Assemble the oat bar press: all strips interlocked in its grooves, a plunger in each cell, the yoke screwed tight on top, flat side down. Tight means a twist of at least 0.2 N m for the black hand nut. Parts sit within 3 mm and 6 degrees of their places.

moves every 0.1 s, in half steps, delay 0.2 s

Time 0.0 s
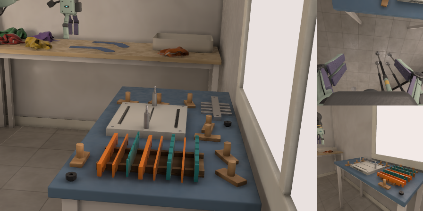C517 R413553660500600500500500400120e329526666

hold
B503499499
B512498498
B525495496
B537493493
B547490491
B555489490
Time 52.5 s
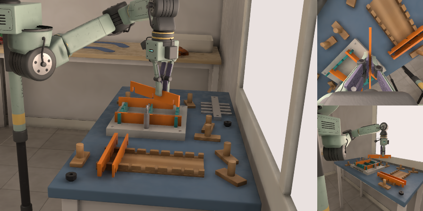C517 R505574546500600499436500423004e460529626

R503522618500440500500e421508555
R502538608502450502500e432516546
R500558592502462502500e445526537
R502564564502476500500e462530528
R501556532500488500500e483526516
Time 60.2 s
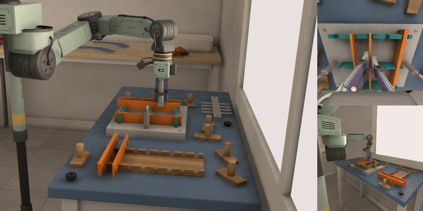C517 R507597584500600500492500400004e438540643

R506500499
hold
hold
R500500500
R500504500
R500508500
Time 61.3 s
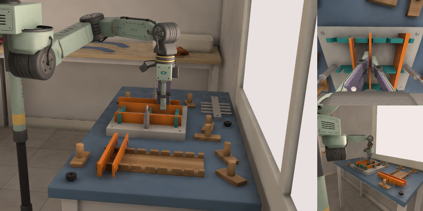C517 R508599584500600500492500400004e440541643

R500510500
hold
R500502500
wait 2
R500500500502500500511
hold
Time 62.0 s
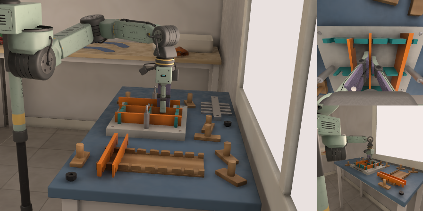C517 R508601584500600500492500400004e440542643

hold
hold
R500496500
R500476500e498482496
R500454500e497472494
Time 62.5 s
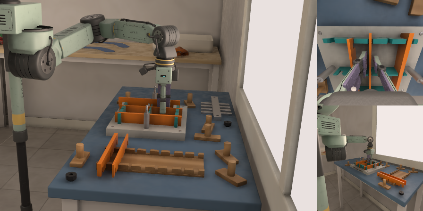C517 R508601584500600500492500400017e440542643

R500444500e497474494
R499446506e492476497
R496464526e480486504
R492484545e469500513
R492500549e469510515
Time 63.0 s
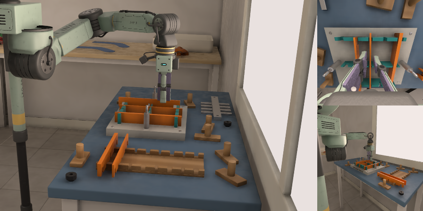C517 R508590584501600500492501400017e439536642

R494510541e475510512
R496518520e487510507
R499524506e496512504
R500528500e498512504
R500528500e502512502
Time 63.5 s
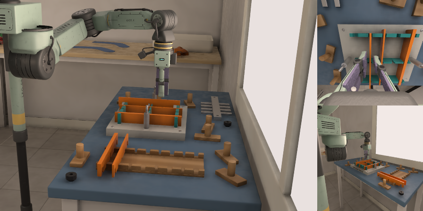C517 R506591594500600500492500400017e432539645

R500524500e502510502
R500518498498500500483
hold
hold
hold
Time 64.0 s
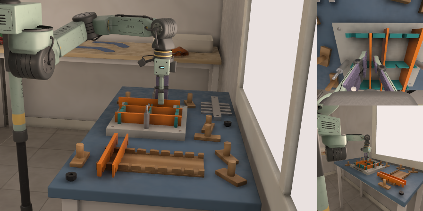C517 R507597594500600500492500400016e432541646

R500500502
hold
hold
hold
hold
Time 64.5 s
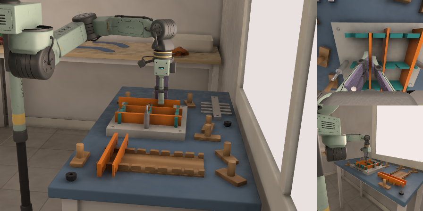C517 R506597594500600500492500400004e432541646

R504498500
R508496499
R510496499
R512498499
R510500497
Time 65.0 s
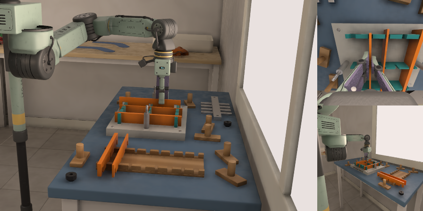C517 R507597594500600500492500400004e433541645

R506500497
hold
hold
hold
R500504502
R500510502
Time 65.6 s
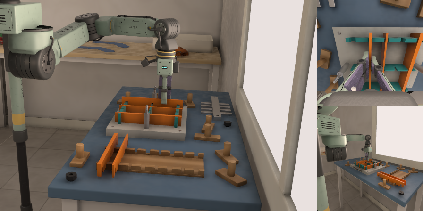C517 R509596594500600500492500400004e435541645

R500512500
R500512500
R500512500
R500510500
R500510500
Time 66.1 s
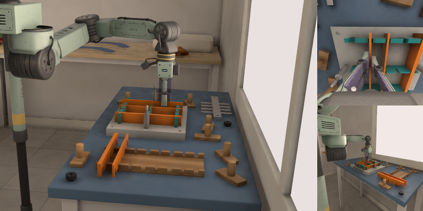C517 R509599594500600500492500400004e435543645

R500510500
hold
R498502500
hold
hold
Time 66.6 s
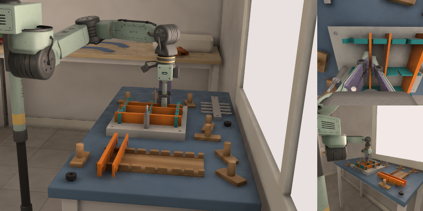C517 R509601594500600500492500400004e435544645

hold
R500502500502500502511
hold
R500500500500500500500
hold
hold
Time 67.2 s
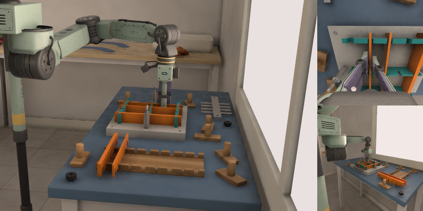C517 R509601594500600501492501400011e435544645

R500484498e502486496
R500456498e499474494
R494436480500506500500e505466489
R486432453500516500500e515466485
R477442424500526500500e526468480
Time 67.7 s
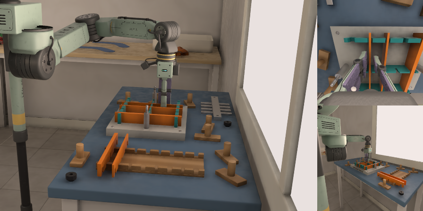C517 R509597594500600500492500400017e435541645

R473460406500536500500e538478476
R468476394500544500500e548486474
R468488394500548502500e555490469
R466492391498552502500e561494464
R468496392498554500500e563498460
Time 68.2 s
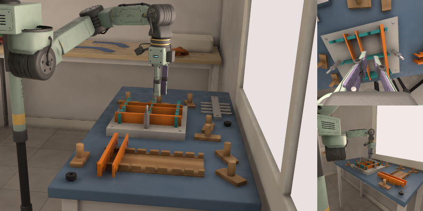C517 R503584573501600501466501406017e442534639

R468500392498556500500e568500452
R466502393498558500500e571502443
R466500391498558500500e572500435
R466500391500558500500e574498425
R466502391500556500500e571498417
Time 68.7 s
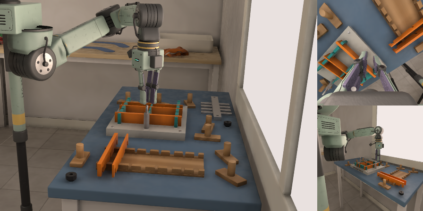C517 R494583544500600500423500436017e460532627

R468504392498552502500e564500414
R468508394498550502500e560504408
R468516394498546500500e555508401
R469528400498540500500e546510407
R474542414498532500500
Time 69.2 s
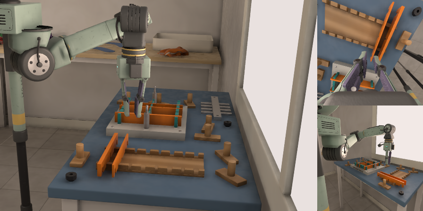C517 R484584511499600501401500486017e482532598

R482548439498520498500
R491544469498510498500
R497530490
hold
R500502500
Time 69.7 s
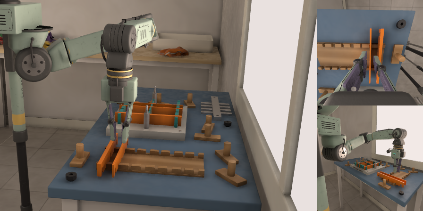C517 R479594495500600500400500508017e489536584

hold
hold
R500510500
R500524500
R500536500
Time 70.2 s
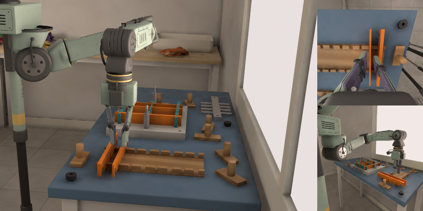C517 R479596494500600500400500508017e489537584

R500542502e504516498
R500538502e502512500
R500526500500500500483e502508500
R500512500
hold
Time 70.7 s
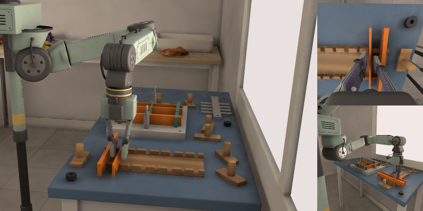C517 R479605494500600500400500508017e490541584

hold
hold
hold
hold
hold
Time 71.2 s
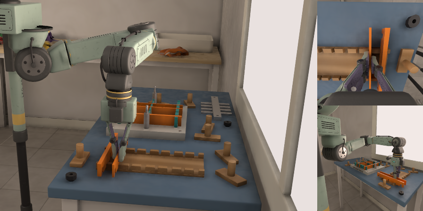C517 R479606494500600500400500508004e490542584

hold
R500482502
R502454504
R508428517500494500500
R511416537500484502500e477460536
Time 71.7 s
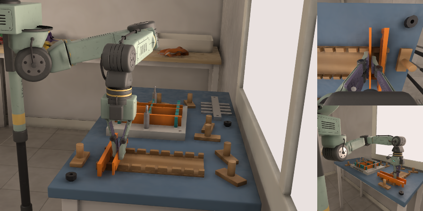C517 R479601495500600500400500508004e489540585

R520418562500470502500e465456561
R527432580502460500500e457462578
R530450592502452500500e451476585
R533464597502444502500e446482587
R533476601500438502500e440486586
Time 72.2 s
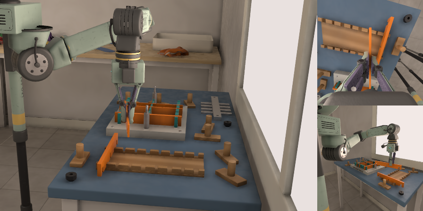C517 R484583509500600500401500483004e482532598

R533484595500438500500e439488576
R531490594502438500500e438490568
R533494595502436500500e435490562
R533498595502438500500e437494556
R533502597502438500500e438496550
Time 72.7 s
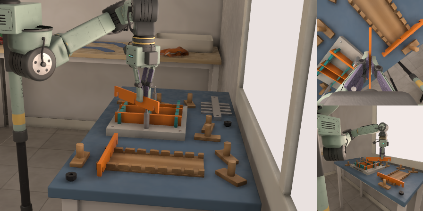C517 R493578536500600499427499432004e466528620

R533510597502440500500e438500548
R535516603500440500500e438504544
R531530596500450500500e449512537
R528548582502460500500e463520530
R519554556502474500500e476522522
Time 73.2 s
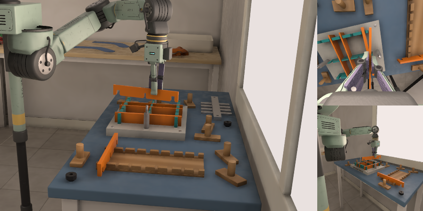C517 R502580563500600499476499403004e448528634

R509546527502488500500
R503530508
R500512500
R500502500
hold
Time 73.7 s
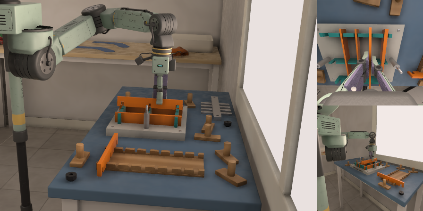C517 R505591574500600500492500400004e443533639

hold
R500502498
R500508498
R500514500
R500522500
R500530500
R500536500
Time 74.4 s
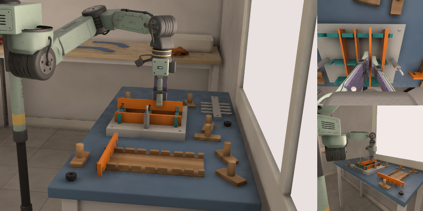C517 R505593574500600501492501400004e443534639

R500532500
R500520500e500504502
R500512500e500498500
R500506500
hold
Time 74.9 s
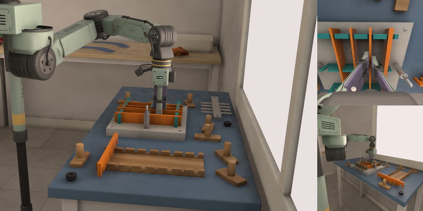C517 R505601574500600500492500400004e444538640

hold
R500500500500500500511
hold
hold
hold
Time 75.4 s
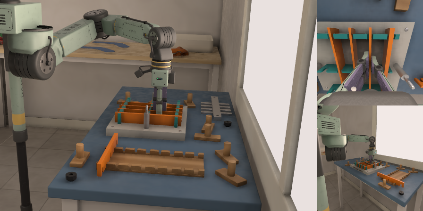C517 R505601574500600500492500400007e444538640

R500494500
R500468498
R495440492500504500505
R487420471500514500500e503462486
R477418446500524500500e514458477
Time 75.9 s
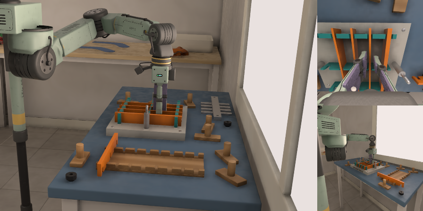C517 R505594573500600500491500400019e444535639

R467432423500536502500e531468469
R459450407500548502500e545478464
R455468402500558500500e554486457
R455478398500564500500e560494454
R457488401498562502500e564498448
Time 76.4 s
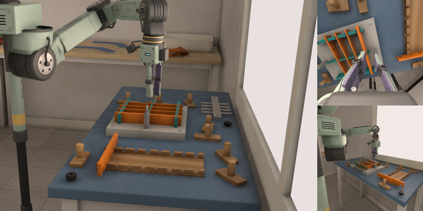C517 R497579555500600501460501408022e449528633

R457494401498564502500e565500442
R457500405500564500500e564502436
R457504403500564500500e566506428
R457508401498564500500e565508420
R457514399498562502500e562508412
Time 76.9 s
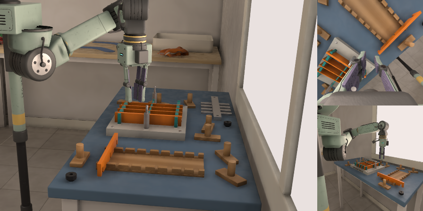C517 R484577525500600501412501452022e470527613

R455526402498558502500e556510407
R457540405498552500500
R465558419498540500500
R472568438498528500500
R485562467498514500500e519524466
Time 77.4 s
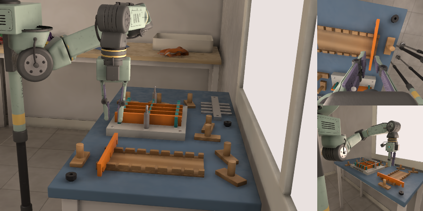C517 R473584502500600501400500499022e483529593

R493546489
R500522498498500500500
hold
R500500500
hold
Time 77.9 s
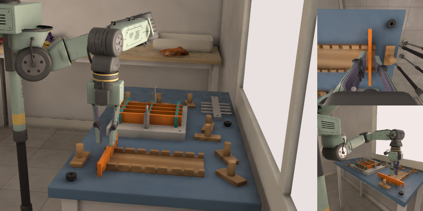C517 R471595495500600500400500508022e488535584

R500504500
R502516502
R500530502
R500540500
R500544500
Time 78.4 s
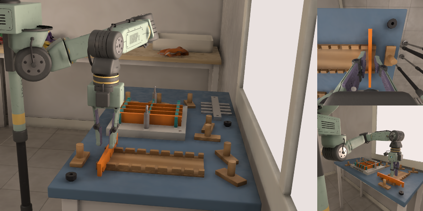C517 R471598495500600500400500508022e488535584

R500532500
R500518500500500500478e500500498
Re498494498
hold
hold
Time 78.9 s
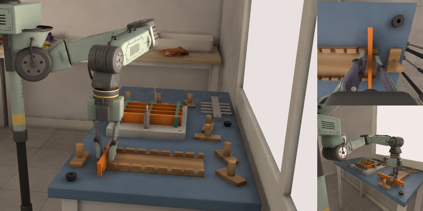C517 R470606495500600500400500508017e489539583

hold
hold
hold
hold
R500494500
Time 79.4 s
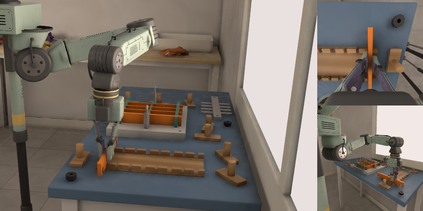C517 R471606495500600500400500508009e489539584

R500468502
R503440508500498500500
R511420529500492500500
R519414553500484500500e469462559
R527428578502474500500e459468582
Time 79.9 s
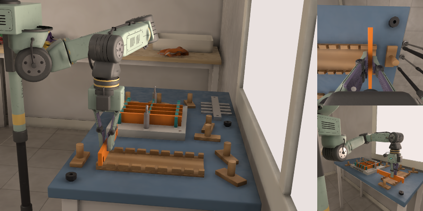C517 R471597497500600500400500507009e488537585

R530448592502468500500e452482593
R535462603502460500500e443492602
R536474605502458502500e438498596
R536482609502454502500e430502595
R536488607502452500500e427504585
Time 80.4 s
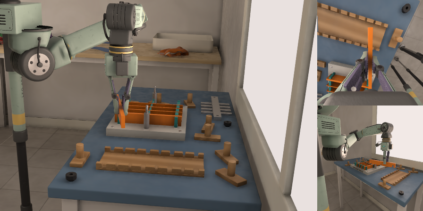C517 R479581520500600500403500478009e477530607

R538492607502450500500e425506579
R538496607500448500500e424506569
R538500609502448500500e423506561
R538500611502446500500e424506553
R538500607502448500500e432506542
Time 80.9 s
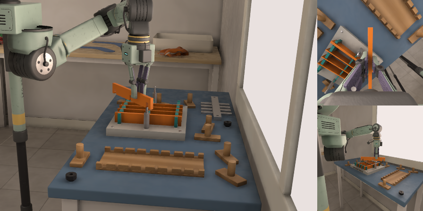C517 R490579552500600499426499433009e452533633

R538500607502450500500e437504536
R538502609502452500500e441506531
R538504609502454500500e448506525
R536512607502456500500e454508520
R535520603502460500500e463512517
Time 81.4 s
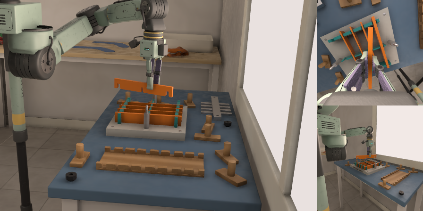C517 R499579579500600499460499408009e438534642

R533534593502468498500e473520514
R527546580502474500500e483524512
R518548549500484500500e489522509
R510538519
R502520504502500498500
